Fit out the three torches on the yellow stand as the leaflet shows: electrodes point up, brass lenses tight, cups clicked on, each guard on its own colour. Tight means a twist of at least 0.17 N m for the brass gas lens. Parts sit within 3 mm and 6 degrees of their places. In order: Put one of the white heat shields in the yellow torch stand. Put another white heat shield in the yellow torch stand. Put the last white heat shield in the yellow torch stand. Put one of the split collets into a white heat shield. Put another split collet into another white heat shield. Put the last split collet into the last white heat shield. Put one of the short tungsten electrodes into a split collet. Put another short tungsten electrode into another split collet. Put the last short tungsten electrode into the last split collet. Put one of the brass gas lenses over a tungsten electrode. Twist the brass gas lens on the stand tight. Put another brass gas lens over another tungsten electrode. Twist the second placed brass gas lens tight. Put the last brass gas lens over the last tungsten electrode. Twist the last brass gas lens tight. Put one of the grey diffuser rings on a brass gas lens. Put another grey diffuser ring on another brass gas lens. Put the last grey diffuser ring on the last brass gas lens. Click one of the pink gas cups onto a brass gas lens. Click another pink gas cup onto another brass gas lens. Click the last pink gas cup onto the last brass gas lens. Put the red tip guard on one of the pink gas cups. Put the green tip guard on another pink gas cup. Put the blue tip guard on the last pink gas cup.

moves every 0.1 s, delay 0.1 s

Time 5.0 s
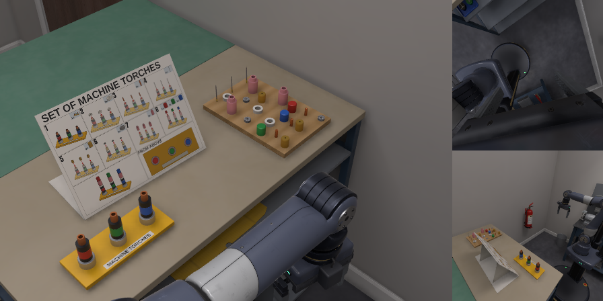C543 R531706383499600500585501553110e467648328

hold
B501498500
B503494500
B505487500
B508480500
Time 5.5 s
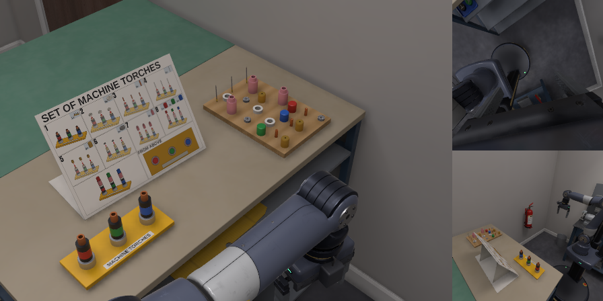C543 R533706386499600500585501553110e469648330

B511474500
B514468500
B516462500
B518457501
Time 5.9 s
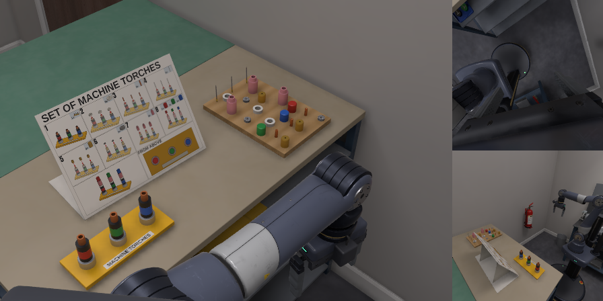C543 R543706399499600500585501553110e478648342

B521452501
B522449500
B524444500
B525441500
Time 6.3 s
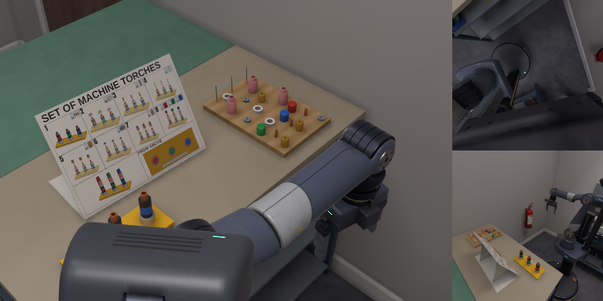C543 R555706418499600500585501553110e492648362

B526439500
B527437501
B528434501
B528434500
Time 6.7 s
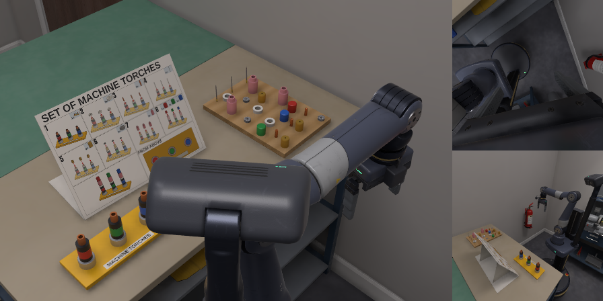C543 R572706443499600500585501553110e509648387

B528434500
B528434501
B528435501
B527438500
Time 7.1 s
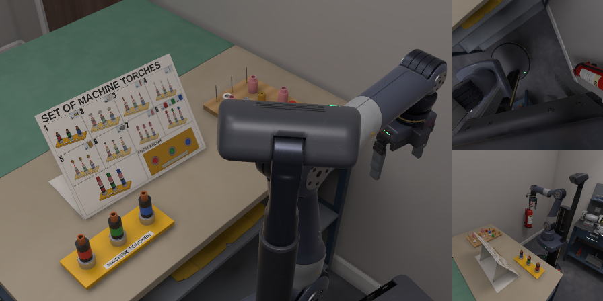C543 R590706469499600500584501554110e527648413

B526441500
B524443500
B523446500
B521451500
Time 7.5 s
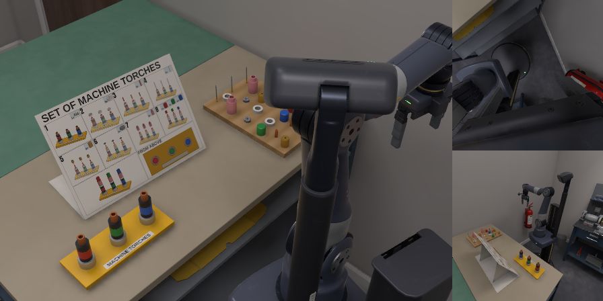C543 R606706491499600500584501553110e542648435

B518457501
B516462501
B514467500
B512473500
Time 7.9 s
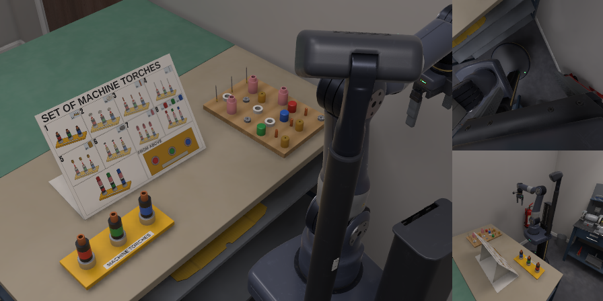C543 R616706507499600499584501554110e553648451

B509479500
B506486500
B503492500
hold
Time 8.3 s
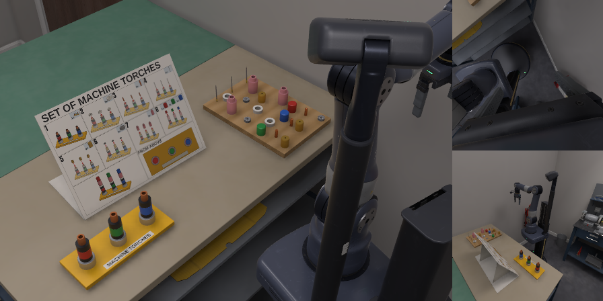C543 R621706513499600499584501554110e557648457

hold
hold
hold
hold
R497500503500500500460
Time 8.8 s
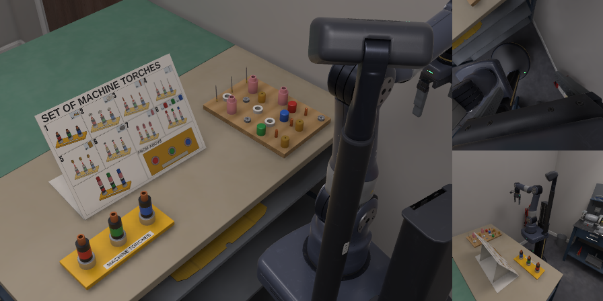C543 R620706513499600500584501554110e557648457

R490501510500500500460
R480505519500501500460
R470510528500502500460
R463514534500503500460
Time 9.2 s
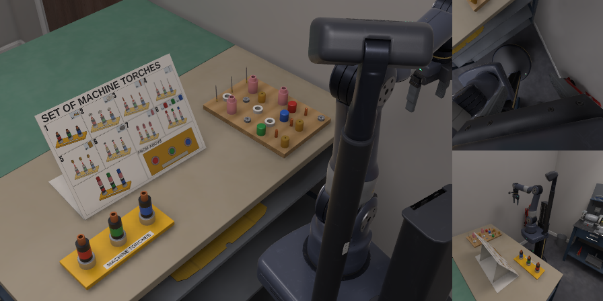C543 R612708520500600499585501552081e558648456

R461517535501504500462
R461519536501504501500
R462519536501504501500
R461519536500504501500
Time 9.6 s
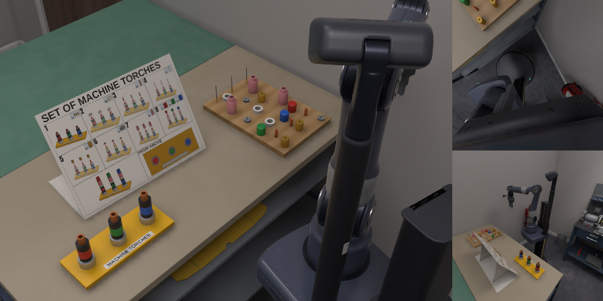C543 R596716536500600499588500547045e562647459

R461519535500503501500
R461520536501503501500
R462519536501504500500
R462519536501504500500
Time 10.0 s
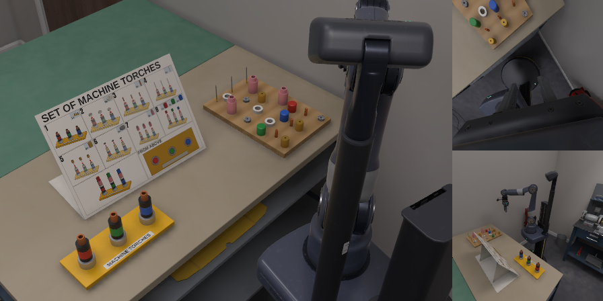C543 R579725552500600499590500543043e565647471

R462520536501504501500
R463520535501504501500
R462521536501504501500
R462521536501503501500
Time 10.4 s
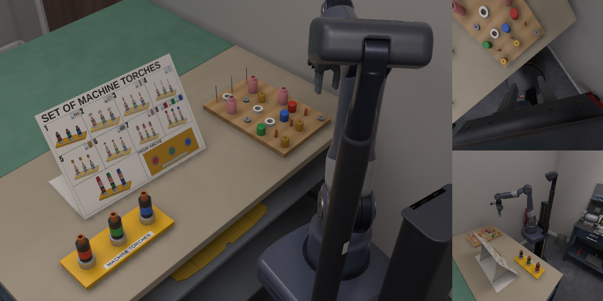C543 R563733567500600499593500537043e564650486

R462521536500503501500
R463521535500504500500
R462522536501504500500
R463521535501503501500
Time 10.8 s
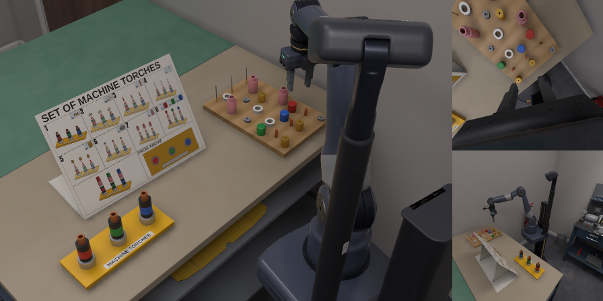C543 R546743583501600499595500532043e558657504

R462522535501503501500
R463523535501503500500
R465522533501503500500
R470521529
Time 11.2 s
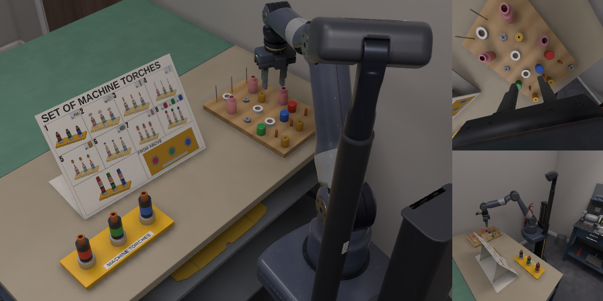C543 R530753598501600499596499528043e549668520

R478517521
R488511512
R496505505
R500502501
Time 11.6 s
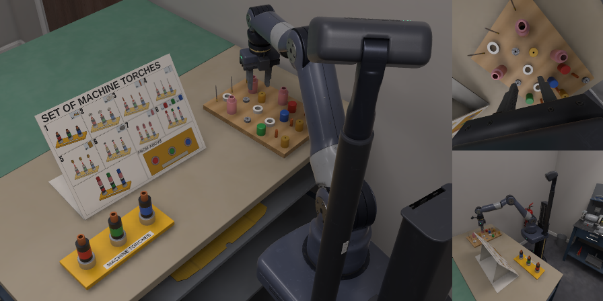C543 R523759605501600500596499528043e546675526

hold
hold
R501499499
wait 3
R501505499
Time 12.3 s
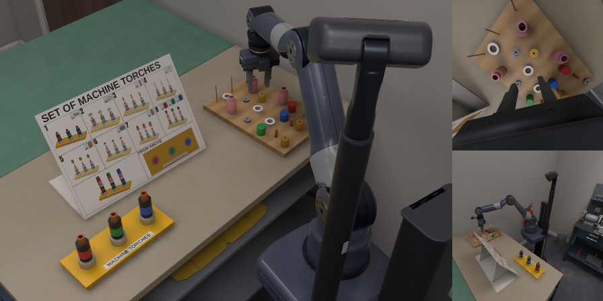C543 R524759605500600500596500528043e546675526

R502512499
R502523499
R502531499
R501531499
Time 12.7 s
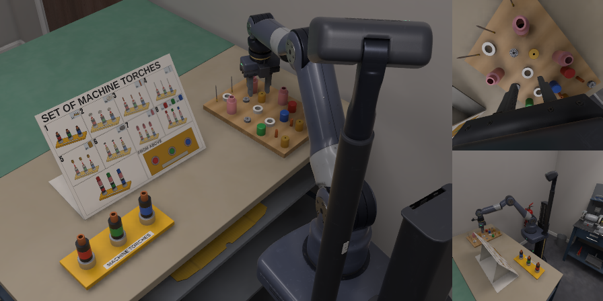C543 R524768605500600500596500528043e545677529

R501528499
R500523499
R501518499
R501513499
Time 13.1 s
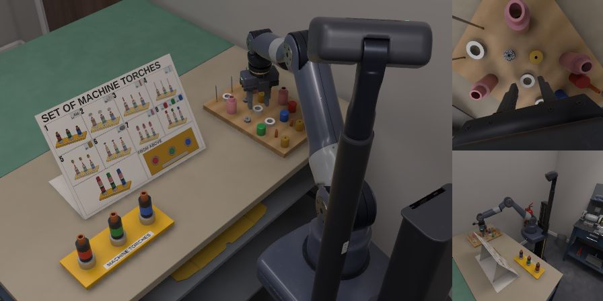C543 R524779604500600500596500528043e544681532

R501508500
R500503499
hold
hold
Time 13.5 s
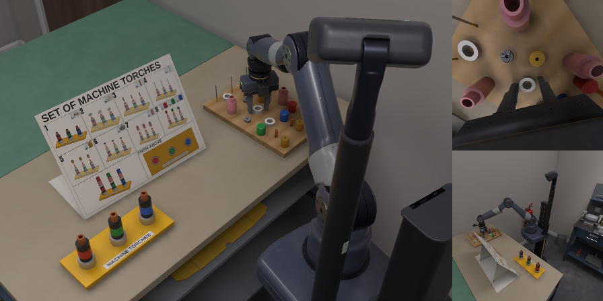C543 R524782605500600500596500528043e544682532

hold
R501499499500501500460
R501499499500501500460
R501499499500500500460
R500499499500500501465
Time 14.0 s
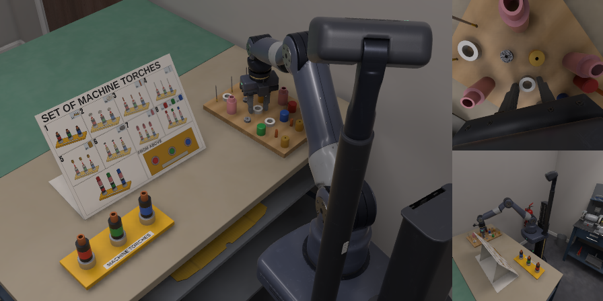C543 R524782605500600500596500527031e544682532

hold
R501499500500500500500
R500495498
R497487495
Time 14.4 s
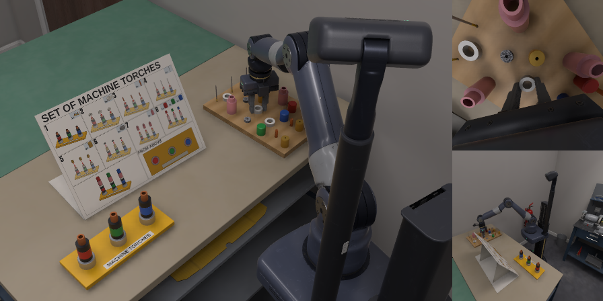C543 R524781605500600500596500527031e544682532

R491478487500499500500
R482474474500497500500
R475474463500494500500
R472478459500492500500
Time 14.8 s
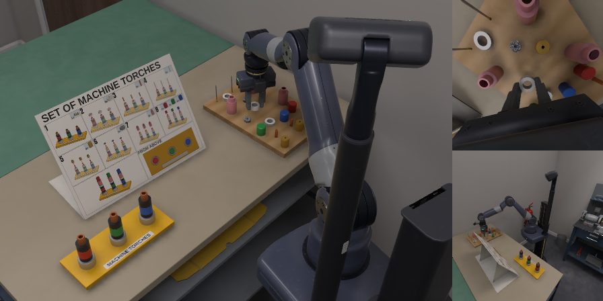C543 R518772597500600500595500530031e542673523

R470481458500491500500
R469484457499491500500
R469485456499491500500
R469486456499490500500
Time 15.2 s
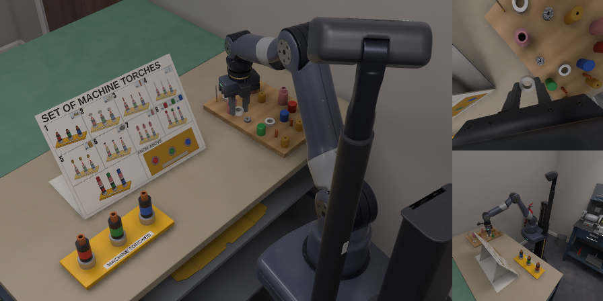C543 R504765579500600500591499543031e538665510

R469487456500490501500
R469489456500490501500
R469489456499490500500
R469490456499490500500
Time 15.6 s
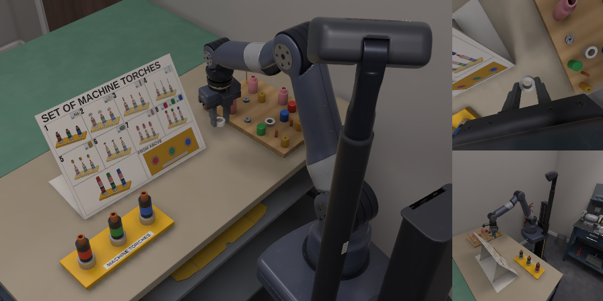C543 R488759557500600500582499558031e535659499

R470491457500491500500
R470491456500491500500
R469491457499490501500
R469491457499490501500
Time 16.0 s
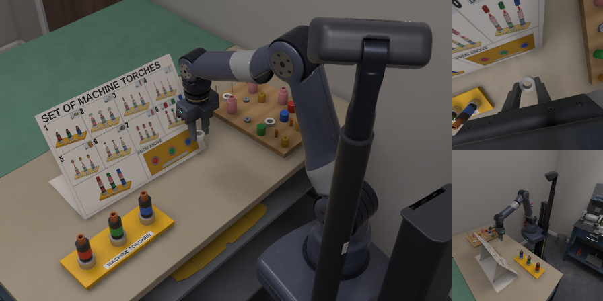C543 R476755541501600501574499567031e532657490

R469492456499490500500
R469492457500491500500
R469493457500491501500
R469493457499490501500
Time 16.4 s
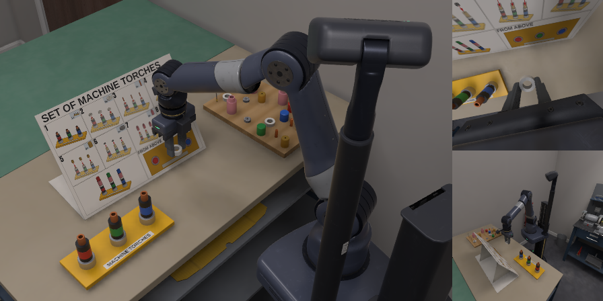C543 R461752522500600501563499577031e528657482

R468494457499490500500
R468494456499490500500
R469494456500490501500
R469495456500490501500
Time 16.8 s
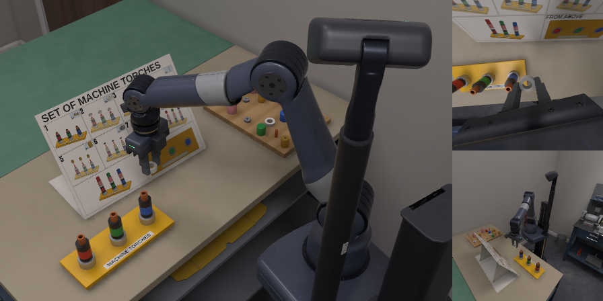C543 R445749500500600500549499587031e521659476

R469495457499490500500
R468496456499490500500
R469497457500491500500
R468497456500491501500
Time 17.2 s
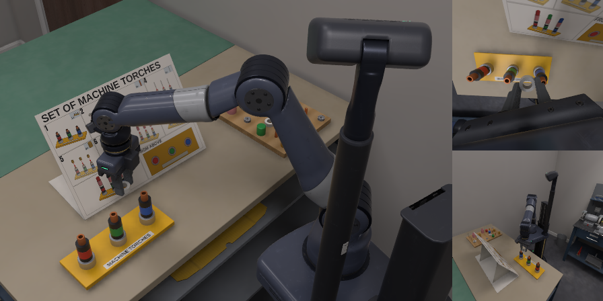C543 R432748484501600500537500593031e511665470

R468499456499491501500
R470501458499494500500
R473503462
R482506473500499501500
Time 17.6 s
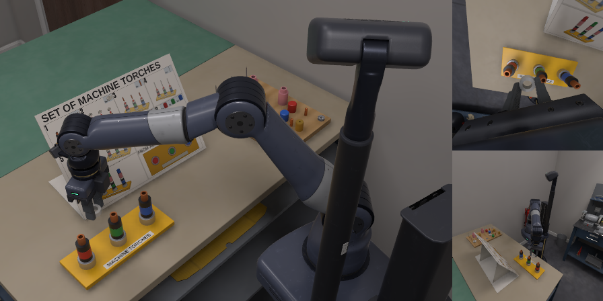C543 R418748465501600500527500596031e500674463

R491506486
R497504495
hold
hold
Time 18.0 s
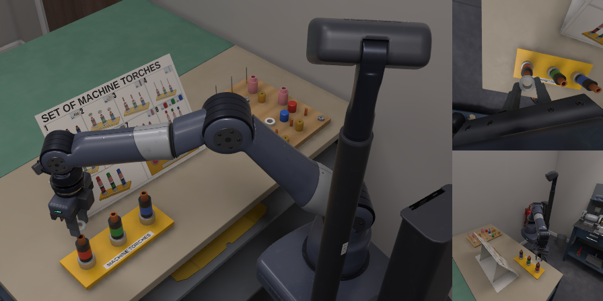C543 R414751459500600500527500596031e498676461

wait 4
R501500500
R500501500
R500503500
R500504500
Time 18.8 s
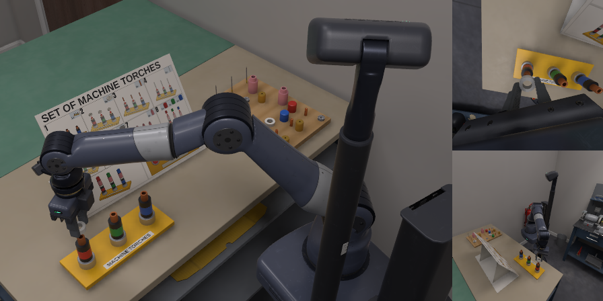C543 R413751459500600500527500596031e497676461

R501504500
R501505500
R501505500
R501505500
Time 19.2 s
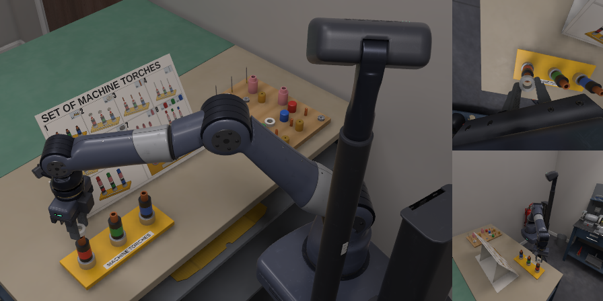C543 R413754459500600500527500596031e497677461

R502504501
R502505501
R501504500
R501504500
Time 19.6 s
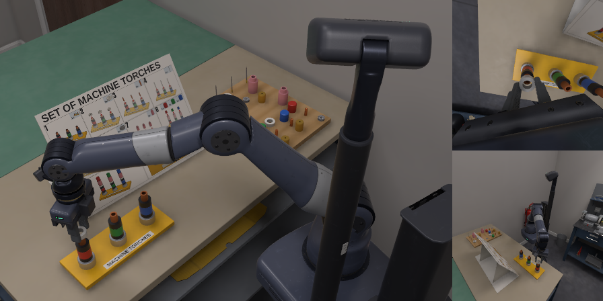C543 R413756459500600500527500596031e496677461

R501503500
R501503500
R501504500
R501505500
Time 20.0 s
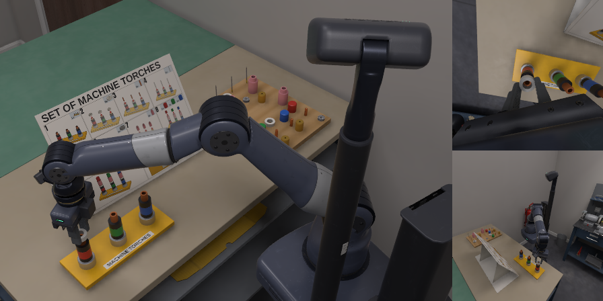C543 R413758459500600500527500596031e496678461

R501505500
R501504500
R501504500
R501505501
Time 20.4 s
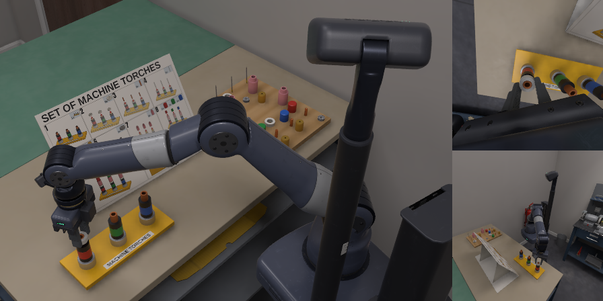C543 R413761459500600500527500596031e495678461

R501505501
R501504500
R501503500
hold
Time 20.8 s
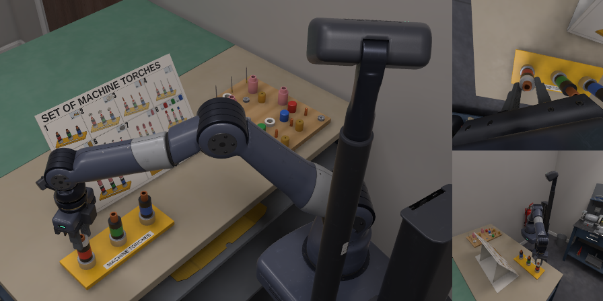C543 R413762459500600500527500596031e495679461

hold
R501501500500500500511
hold
hold
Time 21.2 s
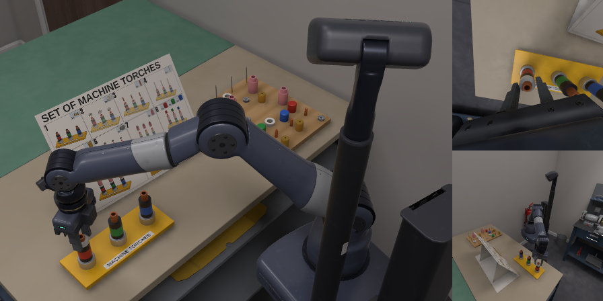C543 R413763459500600500527500596042e495679461

hold
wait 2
R502495501
R502487501500500500503
R506480506
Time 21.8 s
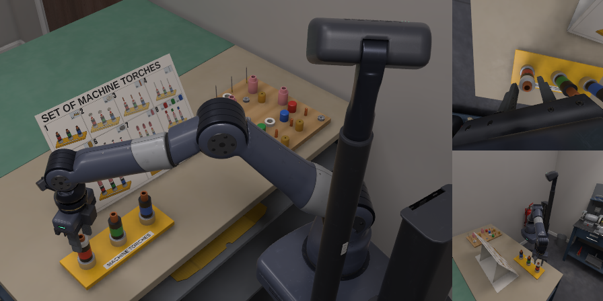C543 R413760459500600500527500596045e496678461

R516478516
R526481527500499500500
R533486536500498500500
R536492539500498500500
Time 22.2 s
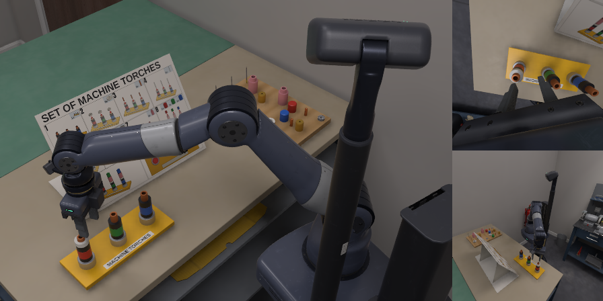C543 R421753468500600500526500597045e505669466

R537496540500498499500
R537499539500498499500
R537501540500497500500
R537501540
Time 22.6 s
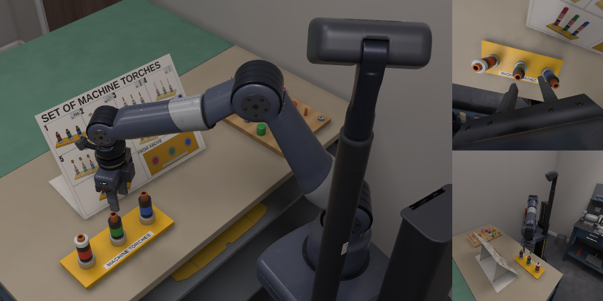C543 R437752485500600500523500597045e517661472

R537502540501498500500
R537503540501497499500
R537503539
R537504540500498500500
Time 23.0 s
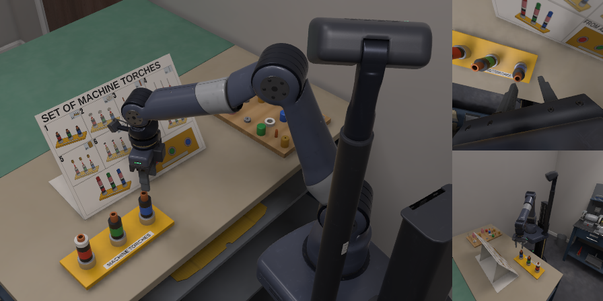C543 R453753502500600500519500598045e526657478

R537505540500497500500
R536505540
R536505540501498500500
R537505540501497500500
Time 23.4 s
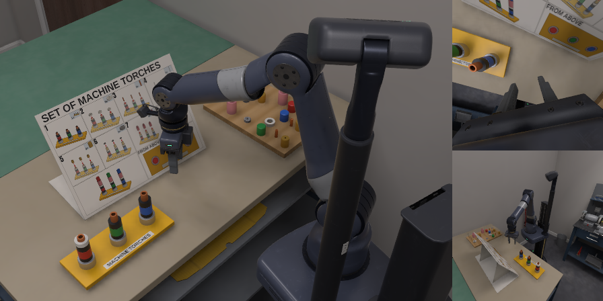C543 R469756520500600499516501599045e534655483

R537506539
R536507539501498499500
R536507540501497499500
R536507539
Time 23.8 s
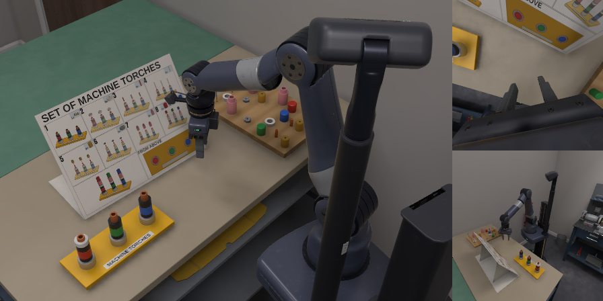C543 R485759537500600500512500599045e538655489

R536508540500498500500
R536508539501497500500
R536508539
R535508539501498499500
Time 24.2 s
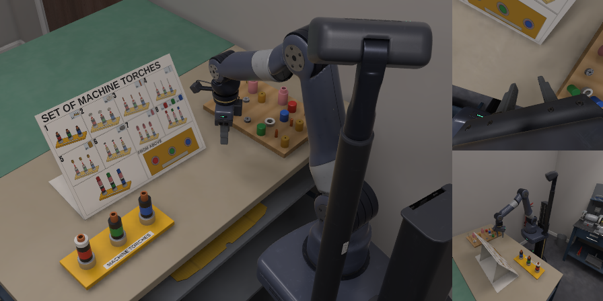C543 R501762554500600500508500600045e542657497

R535509540500498499500
R535509539500498500500
R536510539501497500500
R536510539
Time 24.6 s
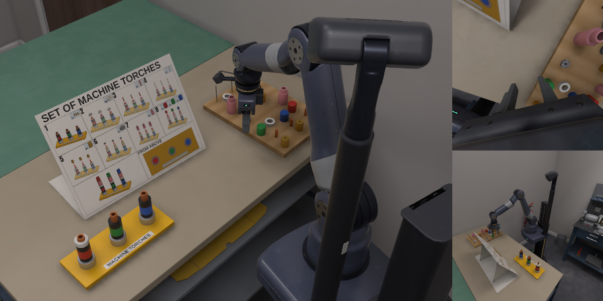C543 R517766571500600499505501600045e546661508

R534511537
R529511532
R521510523
R513507513
